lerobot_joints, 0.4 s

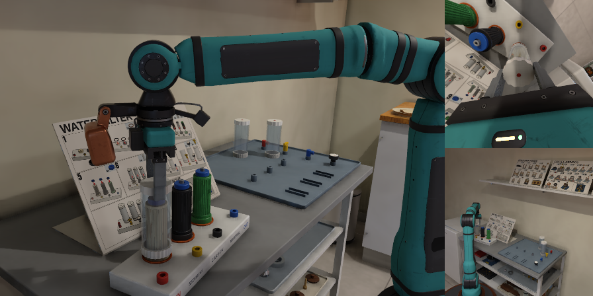R joints -44 -1 96 0 84 -12, 488 409 183, 0 0 -100, -83 56 0, 58. Camera 10 891 461, 54 -79 -28, -82 -57 4
{"j1.pos": -43.7, "j2.pos": -0.6, "j3.pos": 96.0, "j4.pos": 0.0, "j5.pos": 84.5, "j6.pos": -11.9, "grip.pos": 52}

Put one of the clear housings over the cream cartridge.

{"j1.pos": -43.7, "j2.pos": -0.6, "j3.pos": 96.2, "j4.pos": 0.0, "j5.pos": 84.3, "j6.pos": 42.8, "grip.pos": 47}
